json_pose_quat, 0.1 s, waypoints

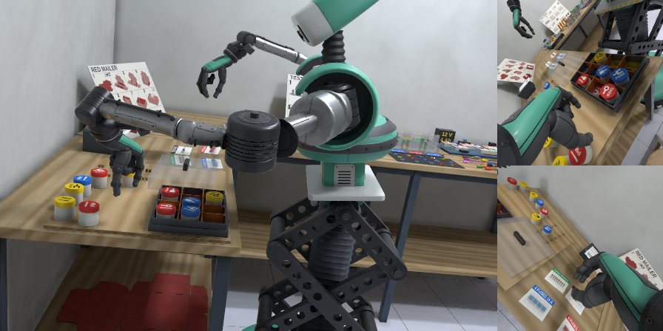R 417 -341 1044, 1 0 -100, 91 41 1, 16, tips 15 31 124, 24 62 125, 6 62 125, -10 40 66, -22 39 59. L 493 286 906, 0 -2 -100, 27 96 -1, 37, tips 15 -11 125, 15 -82 125, 7 -44 74, -10 -40 66, -21 -39 60. Camera 169 1317 1298, 5 -96 -28, -99 -9 13
{"right": {"position": [0.417, -0.341, 1.044], "rotation": [0.006, 0.542, 0.841, 0.003], "gripper": 0.016, "thumb": [0.015, 0.031, 0.124], "index": [0.024, 0.062, 0.125], "middle": [0.006, 0.062, 0.125], "ring": [-0.010, 0.040, 0.066], "little": [-0.022, 0.039, 0.059]}, "left": {"position": [0.493, 0.286, 0.906], "rotation": [0.003, 0.136, 0.991, -0.008], "gripper": 0.037, "thumb": [0.015, -0.011, 0.125], "index": [0.015, -0.082, 0.125], "middle": [0.007, -0.044, 0.074], "ring": [-0.010, -0.040, 0.066], "little": [-0.021, -0.039, 0.060]}}

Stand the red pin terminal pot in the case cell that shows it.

{"right": {"rotation": [0.003, 0.535, 0.845, 0.003], "thumb": [0.015, 0.032, 0.124], "middle": [0.006, 0.061, 0.125], "little": [-0.021, 0.039, 0.059]}, "left": {"position": [0.555, 0.302, 0.897], "rotation": [0.005, 0.109, 0.994, -0.004], "middle": [0.007, -0.044, 0.073], "ring": [-0.010, -0.041, 0.065], "little": [-0.021, -0.039, 0.059]}}
